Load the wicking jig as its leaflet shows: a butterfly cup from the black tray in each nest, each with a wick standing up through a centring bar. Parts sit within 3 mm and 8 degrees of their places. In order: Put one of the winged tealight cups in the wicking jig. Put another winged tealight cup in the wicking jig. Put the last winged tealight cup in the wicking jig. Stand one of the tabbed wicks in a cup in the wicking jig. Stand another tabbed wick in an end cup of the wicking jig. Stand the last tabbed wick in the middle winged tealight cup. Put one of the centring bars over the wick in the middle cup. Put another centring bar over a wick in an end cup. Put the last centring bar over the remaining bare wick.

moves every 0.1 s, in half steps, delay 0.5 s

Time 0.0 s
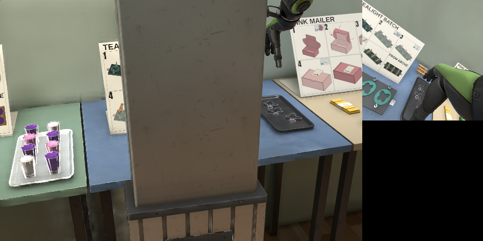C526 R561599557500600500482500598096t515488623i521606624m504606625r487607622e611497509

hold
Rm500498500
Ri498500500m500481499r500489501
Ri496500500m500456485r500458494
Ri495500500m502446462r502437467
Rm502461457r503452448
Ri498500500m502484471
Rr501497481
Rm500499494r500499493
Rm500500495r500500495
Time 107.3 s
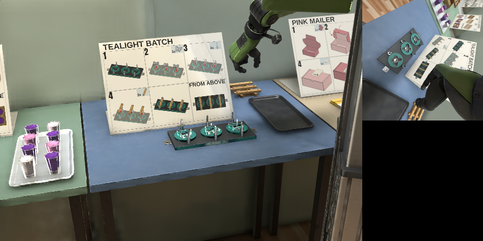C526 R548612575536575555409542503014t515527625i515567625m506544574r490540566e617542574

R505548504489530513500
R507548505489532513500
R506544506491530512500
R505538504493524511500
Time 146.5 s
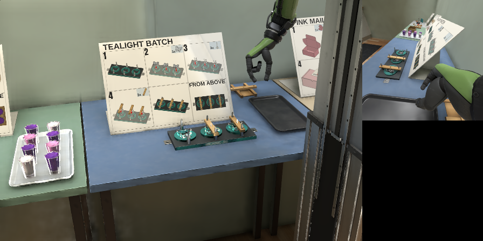C526 R563632607512593464402516508014t515527625i515567625m507544574r490540566e575530579

R486504559518532487500
R485506557519532489500
R485508553520532491500
R484512549521532492500
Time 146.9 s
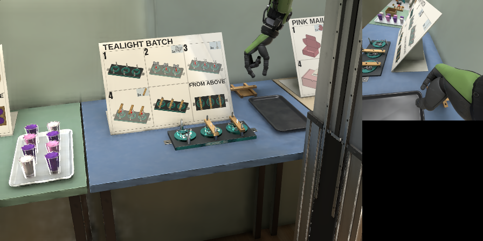C526 R562633620517594469409527532014t515527625i515567625m507544574r490540566e572529581

R484514544522532494500
R484516537521532497500
R484518532521534500500
R487522526520534502500
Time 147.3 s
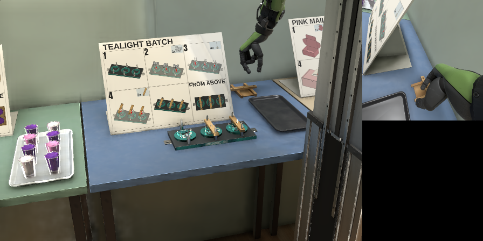C526 R560634632519596477422528555014t515527625i515567625m507544574r490540566e569528583

R489524520520534502500
R491526512518534503500
R491528505518532503500
R495528499515530503500
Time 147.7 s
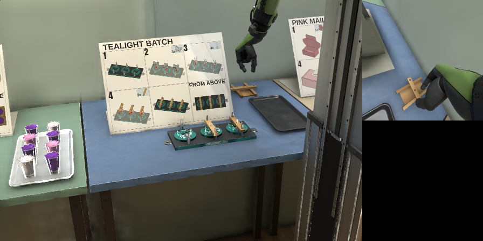C526 R556637640517598487438521576014t515527625i515567625m507544574r490540566e568530583

R497526495514528504500
R496522493509522504500
R497520495508516502500
R500520496
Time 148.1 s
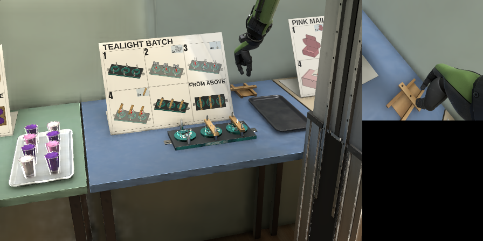C526 R554642644513599497458509591014t515527625i515567625m507544574r490540566e567535580

R501518497503504501500
R500510500
hold
hold
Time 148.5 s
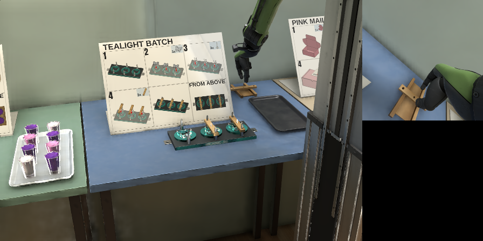C526 R553647643511599501473502596014t515527625i515567625m507544574r490540566e567538578

hold
R500500500
hold
hold
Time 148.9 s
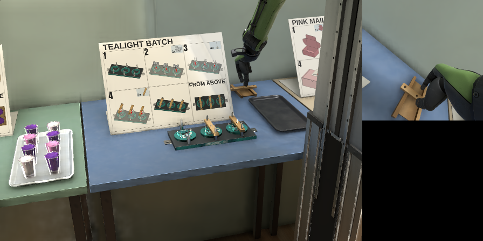C526 R553650643510599503476500597014t515527625i515567625m507544574r490540566e566543576

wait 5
R502498499
hold
hold
hold
R499510498
R499518498
R502520499
R500516500
R502514499
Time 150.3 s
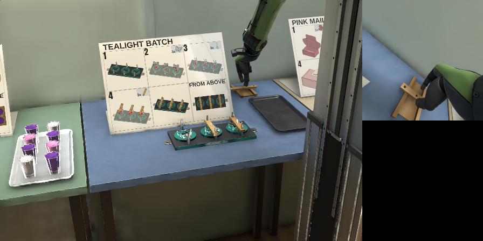C526 R554650643511599503476500597014t515527625i515567625m507544574r490540566e566543576

R499510498
R500506500
R500502500
R500500500500500500500
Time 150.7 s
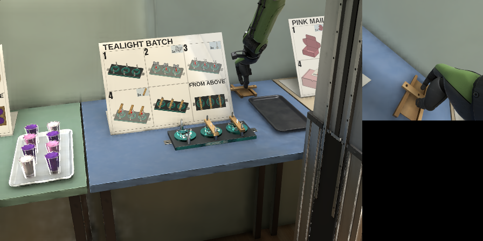C526 R554653643510599503476500597014t515527625i515567625m507544574r490540566e563549573

hold
Rt500505500i500496500
Rt500506500
Rt500506500i500495500
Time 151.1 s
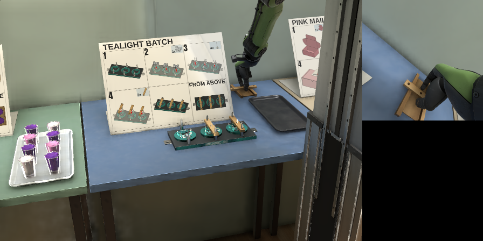C526 R554655642510599503476499597014t515527625i515567625m507544574r490540566e560551571

Rt500505500i500495500
Rt500505500i500495500
Rt500502499i500498499
Rm500500499r500500499
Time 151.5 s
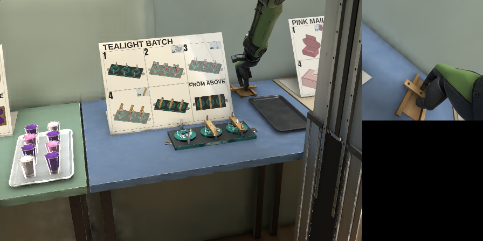C526 R554655642510599503475499597009t515530625i516564625m507544574r490540566e560551571

Rm500500498
Rr500500498
Rm500500498
hold
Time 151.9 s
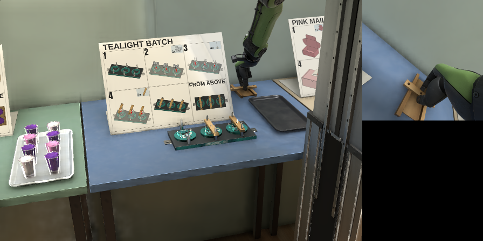C526 R554655642510599503475499597004t515533625i515561626m507544574r490540566e560551571

hold
R500490500
R501482502
R500476504501498497500
R500474504503498494500
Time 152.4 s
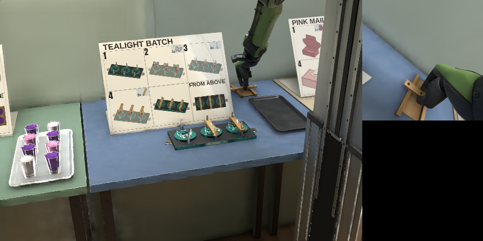C526 R554655643510599503475499597005t515533624i515561625m507544572r490540564e560551571

R503472501506496487500
R509470492510492481500
R520472467510490473500
R529474442508490470500
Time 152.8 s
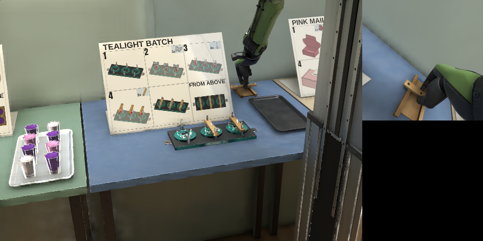C526 R554652643511599503475499597005t515533624i515561625m507544571r490540563e564547574

R531482415504492472500
R526490397499492475500
R516494389498494480500
R506494388495494484500
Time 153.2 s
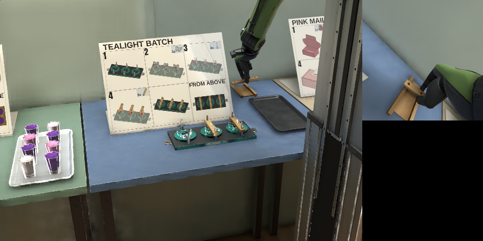C526 R556646641524597510471498596005t515533624i515561625m507544571r490540563e568537579

R493492388495494487500
R484490389495492487500
R478484390494490485500
R473480393491486484500
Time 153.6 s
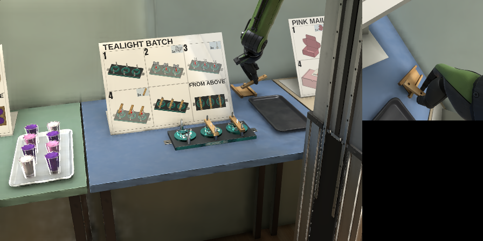C526 R561642622540591513465502594005t515533624i515561625m507544571r490540563e574529581

R471476394488480484500
R468474398485476483500
R467476408482472485500
R466482418480470489500
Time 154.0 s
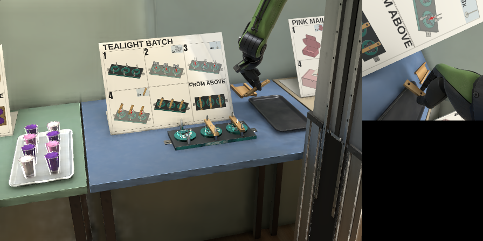C526 R558639600548587513460509591005t515533624i515561625m507544571r490540563e577529579

R462488427480470493500
R458490436478468499500
R456492445479468503500
R456494452480468505500
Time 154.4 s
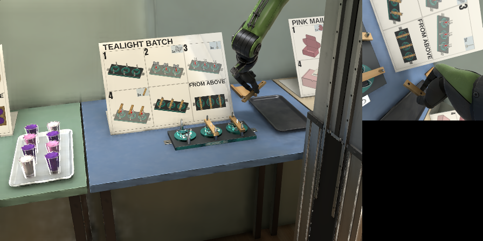C526 R552634581555583513449520584005t515533624i515561625m507544571r490540563e579530578

R454494457481468507500
R453496463482468508500
R450496466484468509500
R449498467484466509500
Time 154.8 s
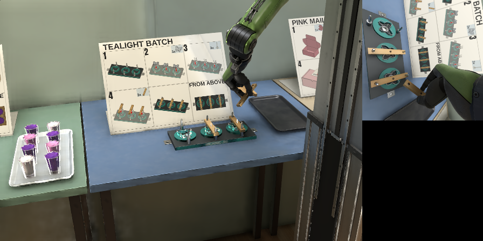C526 R543631566554583514431534564005t515533624i515561625m507544571r490540563e579532576

R448498470484466512500
R447500473485468514500
R445500474485468514500
R443502473486468515500
